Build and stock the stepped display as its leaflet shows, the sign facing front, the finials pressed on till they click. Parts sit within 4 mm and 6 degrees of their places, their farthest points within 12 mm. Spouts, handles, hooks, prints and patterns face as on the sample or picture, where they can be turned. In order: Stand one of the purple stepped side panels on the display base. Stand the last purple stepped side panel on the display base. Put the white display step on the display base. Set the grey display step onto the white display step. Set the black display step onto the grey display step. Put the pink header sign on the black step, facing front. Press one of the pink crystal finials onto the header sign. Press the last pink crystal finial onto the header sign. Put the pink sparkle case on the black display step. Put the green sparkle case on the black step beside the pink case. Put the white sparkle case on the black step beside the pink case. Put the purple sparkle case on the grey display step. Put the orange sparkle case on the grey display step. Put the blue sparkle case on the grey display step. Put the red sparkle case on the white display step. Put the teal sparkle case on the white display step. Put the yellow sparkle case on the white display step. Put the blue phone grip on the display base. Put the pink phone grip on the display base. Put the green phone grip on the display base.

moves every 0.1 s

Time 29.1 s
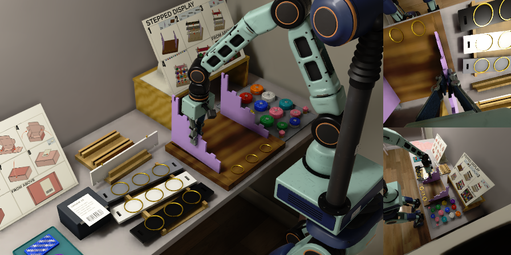C537 R504774593494600505429500429005e567644566

R501511499
R501512500498500498500
R501512500498500498500
R500512500498500498500
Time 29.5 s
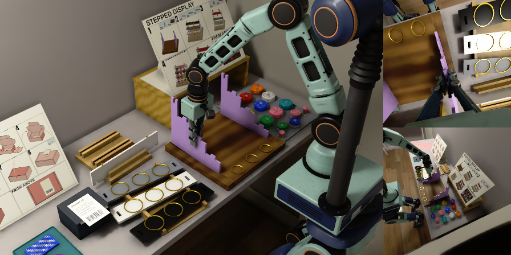C537 R504776593496600503429499429005e565646568

R500512500
R501511500
R500499500
R500499500
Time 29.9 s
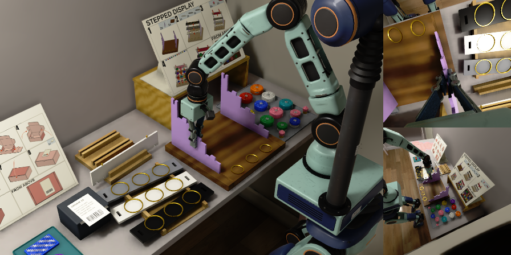C537 R504777593496600503429499429006e565646568

hold
hold
hold
hold
R501500499499500498514
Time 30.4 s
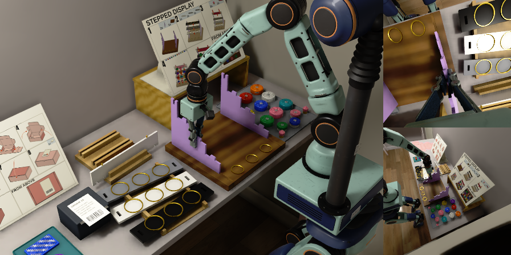C537 R504777593497600503429500429006e565646568

hold
hold
hold
hold
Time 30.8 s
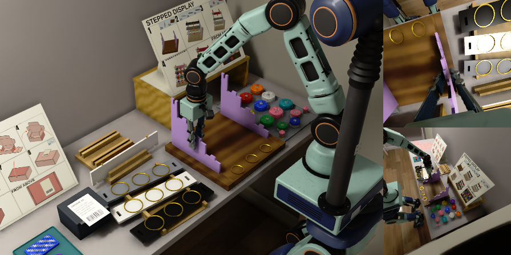C537 R504777593498600502429500429020e564646568

hold
R500492500
R500483500
R500475500
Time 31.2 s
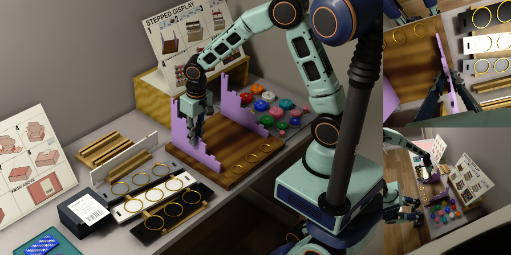C537 R504772593498600502429500429020e566645567

R500472500
R499469500
R499470500
R498473502499500500500
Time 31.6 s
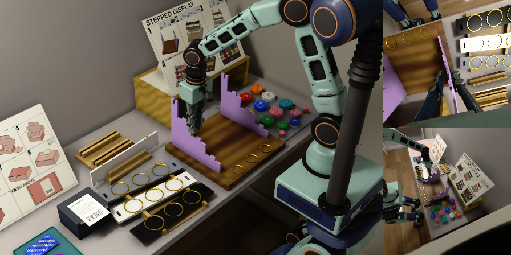C537 R504759593498600502429500429020e572641563

R496478503
R492487507499500499500
R488495511499500498500
R486500514498500498500
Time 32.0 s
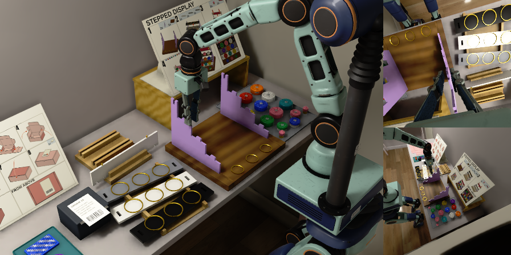C537 R500754597500600500429500429020e572642564

R485501514498500498500
R487501512
R490501510500500499500
R495500505
